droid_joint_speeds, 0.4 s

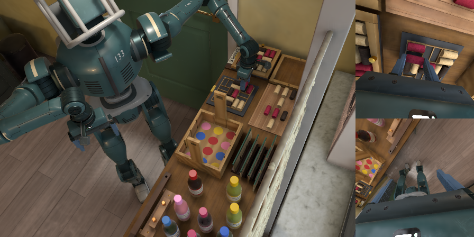R joints 115 39 -86 119 -63 97 -97, 333 -115 352, 0 0 -100, 0 -100 0, 110. L joints 92 122 -119 111 82 -65 26, 170 545 53, 2 -6 -100, 58 -81 6, 44. Torso joints 490. Base. Camera 968 6 1221, -55 13 -82, 42 90 -13

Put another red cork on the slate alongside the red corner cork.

[0.00, 0.00, 0.00, 0.00, 0.00, 0.00, 0.00, 0.00, 0.00, -0.05, -0.11, -0.06, -0.01, 0.11, 0.00, 0.66, 0.000, 0.000, 0.000, 0.000]
